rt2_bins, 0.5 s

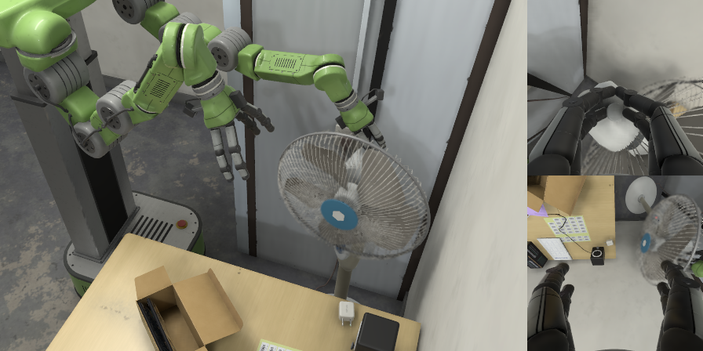R 619 -296 1185, 49 0 -87, 0 100 0, 126, tips 18 -74 147, 18 74 147, -18 74 147, -18 -74 147. L 837 50 963, 57 3 -82, 49 -82 31, 0, tips 18 6 146, 18 -7 146, -18 -17 146, -18 19 146. Camera 926 -1044 1946, -24 65 -72, 94 35 0

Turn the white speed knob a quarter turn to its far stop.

0 128 128 128 128 128 128 0 128 128 128 128 128 128 128 128 128 128 128 128 130 125 128 141 131 73 255 128 128 128 128 128 128 128 128 128 128 128 128
